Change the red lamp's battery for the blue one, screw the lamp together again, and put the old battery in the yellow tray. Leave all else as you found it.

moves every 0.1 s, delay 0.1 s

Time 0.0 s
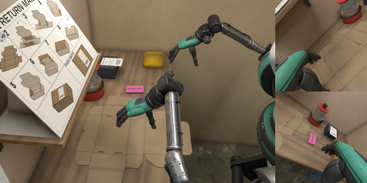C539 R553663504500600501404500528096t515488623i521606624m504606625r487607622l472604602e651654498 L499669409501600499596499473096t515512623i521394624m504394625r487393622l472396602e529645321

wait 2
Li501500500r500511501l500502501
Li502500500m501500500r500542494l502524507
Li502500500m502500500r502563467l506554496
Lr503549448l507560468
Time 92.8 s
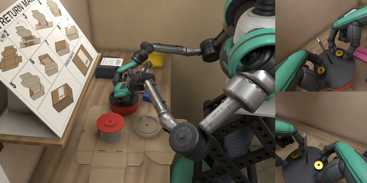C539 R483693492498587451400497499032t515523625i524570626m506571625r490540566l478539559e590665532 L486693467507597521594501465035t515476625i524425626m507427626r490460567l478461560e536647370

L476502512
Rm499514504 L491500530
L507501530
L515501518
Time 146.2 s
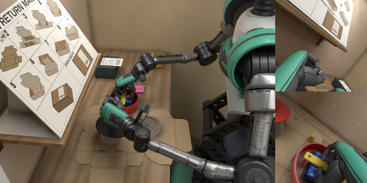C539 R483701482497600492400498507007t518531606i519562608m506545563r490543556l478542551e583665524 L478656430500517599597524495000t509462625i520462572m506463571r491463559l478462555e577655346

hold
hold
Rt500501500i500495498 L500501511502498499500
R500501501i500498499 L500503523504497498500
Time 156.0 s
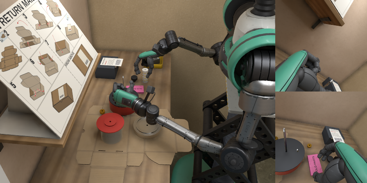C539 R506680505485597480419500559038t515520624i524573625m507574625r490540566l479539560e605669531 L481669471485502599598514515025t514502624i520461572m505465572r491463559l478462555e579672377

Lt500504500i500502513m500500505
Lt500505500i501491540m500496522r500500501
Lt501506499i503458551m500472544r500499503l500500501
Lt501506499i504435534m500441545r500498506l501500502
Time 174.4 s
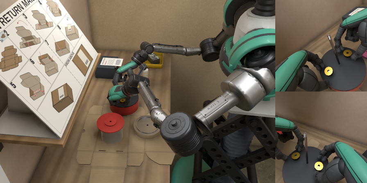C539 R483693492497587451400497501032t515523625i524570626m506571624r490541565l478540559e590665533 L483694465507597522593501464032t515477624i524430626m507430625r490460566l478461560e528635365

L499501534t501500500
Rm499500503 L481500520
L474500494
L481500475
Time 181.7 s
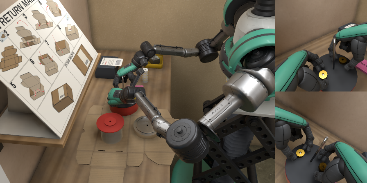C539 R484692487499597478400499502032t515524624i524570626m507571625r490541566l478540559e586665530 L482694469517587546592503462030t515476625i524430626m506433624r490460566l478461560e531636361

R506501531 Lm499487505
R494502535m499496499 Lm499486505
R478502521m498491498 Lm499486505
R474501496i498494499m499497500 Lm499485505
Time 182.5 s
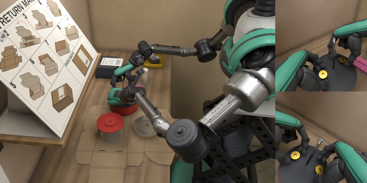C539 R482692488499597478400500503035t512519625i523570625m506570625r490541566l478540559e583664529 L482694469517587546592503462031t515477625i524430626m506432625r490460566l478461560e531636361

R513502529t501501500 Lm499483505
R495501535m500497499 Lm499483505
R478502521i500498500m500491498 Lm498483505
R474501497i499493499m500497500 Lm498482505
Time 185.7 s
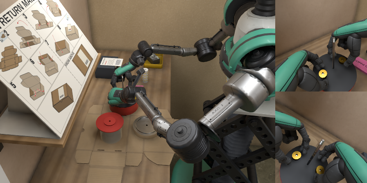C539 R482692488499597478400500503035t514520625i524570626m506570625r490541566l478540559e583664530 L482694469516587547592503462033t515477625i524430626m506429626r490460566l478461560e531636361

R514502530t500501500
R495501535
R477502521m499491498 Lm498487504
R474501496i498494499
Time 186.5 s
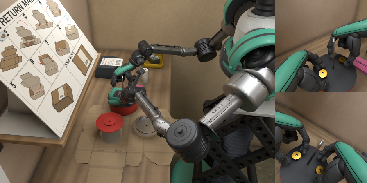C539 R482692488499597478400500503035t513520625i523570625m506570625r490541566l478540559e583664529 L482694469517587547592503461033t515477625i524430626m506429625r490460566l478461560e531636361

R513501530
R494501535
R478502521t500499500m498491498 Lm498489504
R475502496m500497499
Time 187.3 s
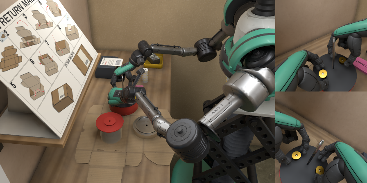C539 R482692488499597478400500503035t513520624i523570625m506570625r490541566l478540559e583664529 L482694470517587547592503461033t515477625i524430626m506429625r490460566l478461560e531636361

R513501530t500501500
R495502534
R478503520m499491498
R474503497m500497499 Lm498490504
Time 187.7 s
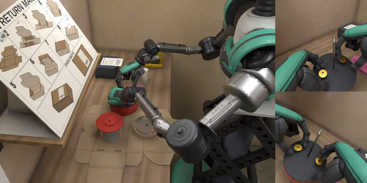C539 R487692494498597478400499503035t515523624i524574626m506573626r490541566l478540559e589663535 L482694469517587547592503461033t515477625i524430626m506429625r490460566l478461560e531636361

R482500474
R501500470m500501500
R519501479t505506500
R523501504t503505500
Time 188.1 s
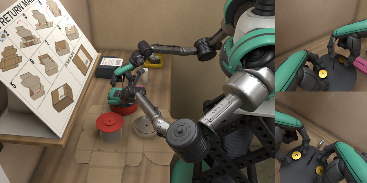C539 R481692488499597478400500503035t513520624i523570625m506570625r490541566l478540559e583663530 L482694470517587547592503461033t515477625i524430626m506429625r490460566l478461560e531636361

R514502529t501501500
R495501534m500498500 Lm498490504
R478502521m499491499
R474502497i499495499m500497500
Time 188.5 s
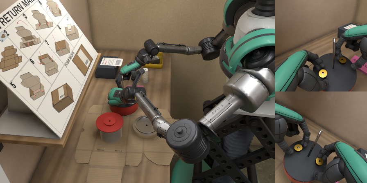C539 R487692494498597478400499503035t515524624i525575626m507573626r490541566l478540559e589663535 L482694469517587547592503461033t515477625i524430626m506429626r490460566l478461560e531636361

R482500474 Lm498491504
R498501470m500501500
R509501479t505506500i500501500
R510501498t503505500
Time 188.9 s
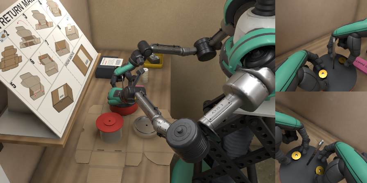C539 R481692488499597477400500503036t513519625i523570625m506570626r490541566l478540559e583663530 L482694470516587547592503461032t515477625i524430626m506429626r490460566l478461560e531636361

R506501513t500501500
R501501517
hold
hold
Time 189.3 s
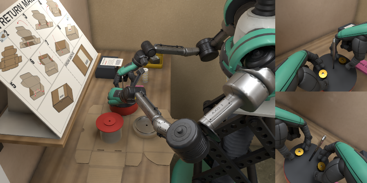C539 R484692490498597478400499503032t515523625i523570625m506571626r490541566l478540559e586664532 L482694470516587547592503461032t515477625i524430626m506429626r490460566l478461560e531636361

R498501500
Lm498491503
hold
hold
R497502500
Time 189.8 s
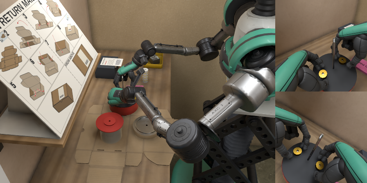C539 R484692491499597478400499503032t515523625i523571625m506571626r490541566l478540559e586663532 L482694470517587547592503461033t515477625i524430626m506429625r490460566l478461560e531636361

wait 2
R498501500
hold
R498501499
R498501492500501500500
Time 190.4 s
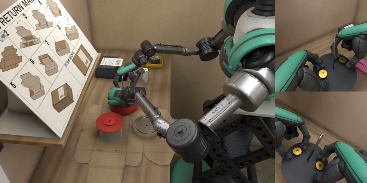C539 R484693491499597478400499503032t515523625i523571625m506571626r490541566l478540559e586663532 L482694470517587547592503461033t515477625i524430626m506429625r490460566l478461560e531636361

R499501486500502500500
R506501488
R511501499
R510501520
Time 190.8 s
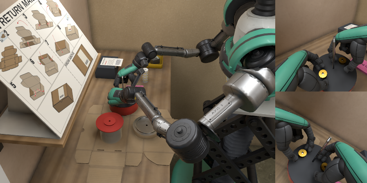C539 R486693487498597478400499505032t515523625i523571625m506571626r490541566l478540559e586664530 L482694470517587547592503461033t515477625i524430626m506429625r490460566l478461560e531636361

R501501536 Lm499492504
R486502530500501499500m499493498
R474502510i499495500
R477500483i500497500m500499500 Lm498492504
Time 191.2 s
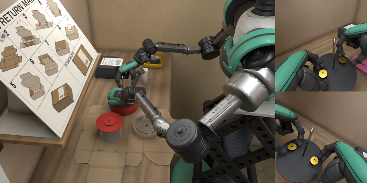C539 R484693496498597477400499505033t515523625i524572625m506570625r490541566l478540559e589663535 L482694470517587547592503461033t515477625i524430626m507429625r490460566l478461560e531636361

R490500469i500499500
R511501473
R523501487t508507500
R520502516
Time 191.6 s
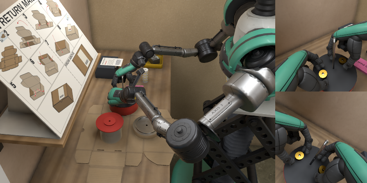C539 R484693487498597478400500505034t514521625i524570625m506570625r490541566l478540559e584664529 L482694470517587547592503461032t515477625i524430626m507429625r490460566l478461560e531636361

R506501535t501501500e513494523 Lm498492504
R487502530m499494498
R474502510
R477500483
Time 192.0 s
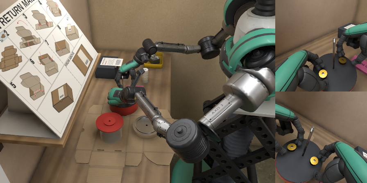C539 R484693496498597477400499505032t516523625i524571626m507570625r490541566l478540559e589663535 L482694470516587547592503461032t515477625i524430626m506429625r490460566l478461560e531636361

R491500469 Lm498492504
R511500473
R523501488t508507500
R520502516t502504499
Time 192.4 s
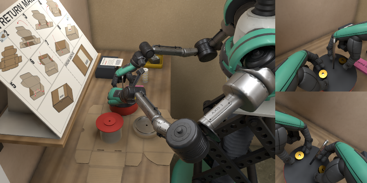C539 R484692487498597478400499505033t514522625i524570625m506570625r490541566l478540559e584663530 L482694470517587547592503461032t515477625i524430626m506430626r490460566l478461560e531636361

R506501534t500501500
R487502529
R474503510 Lm498492503
R477501483
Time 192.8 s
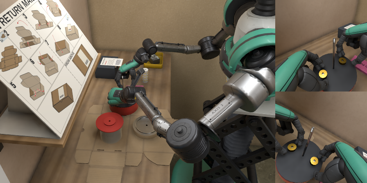C539 R484693496498597477400499505032t515524625i524571626m506570625r490541566l478540559e589663535 L482694470516587547592503461032t515477625i524430626m506429626r490460566l478461560e531636361

R491500469
R511500473
R523500487t508507500
R520502516
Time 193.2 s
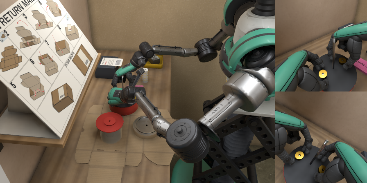C539 R484692487498597478400499505033t514522625i524570625m506570625r490541566l478540559e584664530 L482694470517587547592503461032t515477625i524430626m506429625r490460566l478461560e531636361

R506501535t501501499
R487502529t499500500
R474503511t499499500
R477501483
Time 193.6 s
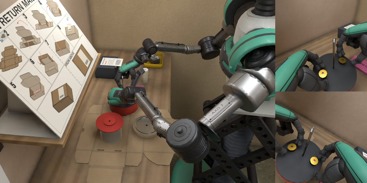C539 R484693496498597477400499505032t515524624i524571626m506570625r490541566l478540559e589663535 L482694470517587547592503461033t515477625i524430626m506429625r490460566l478461560e531636361

R490500469
R511500473
R524500487t510506500
R520502516
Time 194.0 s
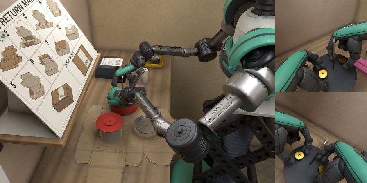C539 R484692487498597478400499505034t513521625i524570625m506570625r490541566l478540559e584664530 L482694470517587547592503461032t515477625i524430626m506429625r490460566l478461560e531636361

R506501534t501501500
R487502530
R474503510t499500500
R476501483 Lm498493504
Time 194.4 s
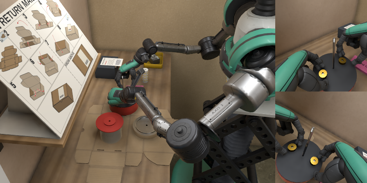C539 R484693496498597477400499505032t516523624i524571626m506570625r490541566l478540559e589663535 L482694470516587547592503461033t515477625i524430626m506429625r490460566l478461560e531636361

R490500469e486501486
R511500473
R523500488t509507500
R520502516t503504500
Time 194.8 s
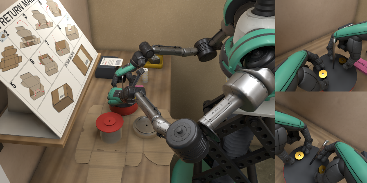C539 R483692487498597478400499505033t514522624i524570625m506570625r490541566l478540559e584663531 L482694470516587547592503461032t515477625i524430626m506430625r490460566l478461560e531636361

R506501535t501501500
R487502530t499500500 Lm498493503
R475503510
R477501483
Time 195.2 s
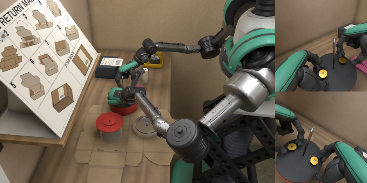C539 R484693496498597477400499505032t515524624i524571626m506570625r490541566l478540559e589663536 L482694470516587547592503461033t515477625i524430626m506429626r490460566l478461560e531636361

R489500470 Lm498493503
R504500473
R511499486t509507500
R509501505t505505500
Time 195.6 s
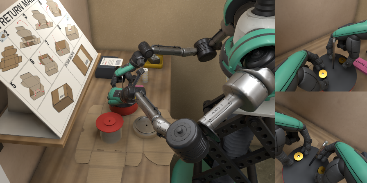C539 R482692487498597478400499505034t513521624i524570625m506570625r490541566l478540559e583663530 L482694470516587547592503461033t515477625i524430626m506429625r490460566l478461560e531636361

R503502517t501501500
R499501514
R499501506
hold
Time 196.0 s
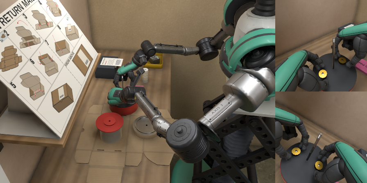C539 R484692491498597477400499505031t516524624i524570625m506570625r490541566l478540559e586663533 L482694470517587547592503461033t515477625i524430626m506429625r490460566l478461560e531636361

hold
R498489500t499497500i500503500m500503500 L501500498t500502500i500497500m498491504
R499477502t499491500i500508500m500509500 L502488498t500508500i500492500m498484503
R502473506502499500500t500490500i500509500m500510500 L503480496497497499500t500513500i500487500m498478501
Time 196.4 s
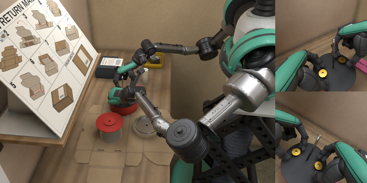C539 R484690492498597477400499505035t515522624i524572625m506572625r490541566l478540559e586663533 L483693469518587546592502462037t515478625i524428626m505424628r490460566l478461560e531636361

R508477513504498500500t500493500 L508478493496494500500t500516500i500484500m501485498
R517482525505497500500i500503500 L520489483494490501500t500517500i500483500m502490497
R524486537506497500500 L531500473493487502500t501518500i500483500m502491498
R528492544506497500500 L537510467493486502500t501517498i500485499m501488499
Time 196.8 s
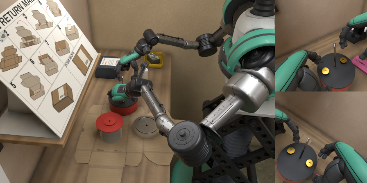C539 R488681499499599483400499503052t515514624i524580625m507580625r490541566l478540559e586661538 L487687464512590542596500471077t515498625i524407626m506404626r490460566l478461560e533634357

R528496547506497500500 L538514465493486502500i500490498e522500477
R528500547506496499500 L537517465493487501500
R528503546506496499500 L536517466493487501500
R526507542506497500500 L532515471493488501500
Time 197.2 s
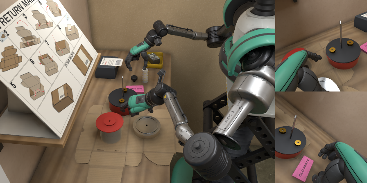C539 R500679518499600492400499498052t515513624i524580625m506580625r490541566l478540559e600656550 L502692449502594534600501491096t515512623i524397625m506394625r490460566l478461560e542635348

R523511536506497500500 L525511477494490502500
R515516524505498499500 L515506487
R507518512503498499500 L505503495499498500500
R502513504
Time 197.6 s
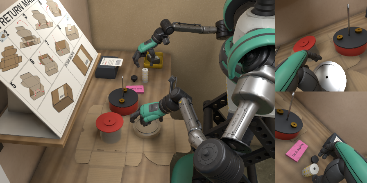C539 R509684531500600499400500494052t515513624i524580625m506580625r490541566l478540559e613649558 L510696441496596528600504502096t515512623i524398625m506394625r490460566l478461560e548636343

R500506501501500500500
hold
hold
hold
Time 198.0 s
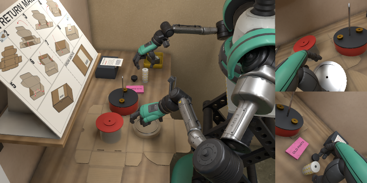C539 R509687532500600500400500494052t515513624i524580625m506580625r490541566l478540559e614649558 L510696441496596528600503503096t515512623i524398625m506394625r490460566l478461560e548636343

hold
R500499500 L501500500
R501499499
hold
L501500499
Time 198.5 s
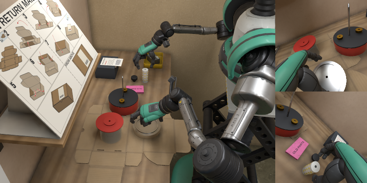C539 R509686532500600500400500494052t515513624i524580625m506580625r490541566l478540559e614649558 L510696441496596528600503502096t515512623i524397625m506394625r490460566l478461560e548636343

hold
hold
Li500496499
Lt500505499i500491497m500497499r500500503
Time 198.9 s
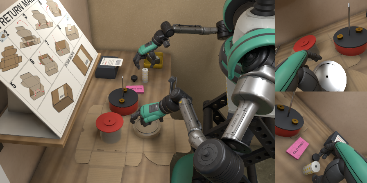C539 R509686532500600500400500494052t515513624i524580625m506580625r490541566l478540559e614649558 L510696440496596528600503502096t515512623i524397625m506394625r490460566l478461560e548636343

R500499500 Lt498513494i499483491m499490494r499496521l501501510
Lt498519489i498480486m498483489r496469544l498489534
Lt500518487i498482485m498483487r494426539l493451543
Lt505513489i498490490m499487490r498417513l490417512
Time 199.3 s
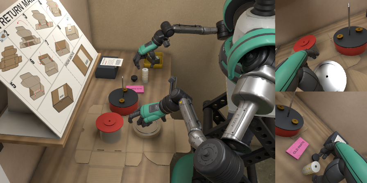C539 R509686532500600500400500494052t515513624i524580625m506580625r490541566l478540559e614649558 L510696440496596528600503502096t514525616i522378615m505380617r487443604l478457586e548636343

Lt501509492i499495494m499492493r501444493l492432490
Li500498498r503478491l498467482
Lt498501498r501494496l501491492
hold
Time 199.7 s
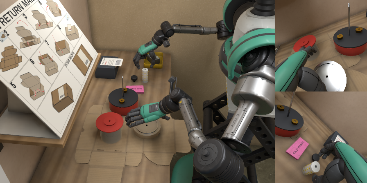C539 R509686532500600500400500494052t515513624i524580625m506580625r490541566l478540559e614649558 L510696440496596528600503502096t516536607i521371607m504370608r487371606l469379588e548636343

Lr500499499l500497496
R500504500t500506500i500495500m500495500 L500504501t500495504i500505505m500505505r500504504l501503504
R500512500 L500513502499500500500l502505505
R500518500t500505500i500495500m500495500 L500520502t500496504i500505504m500505504r500505504l501505505
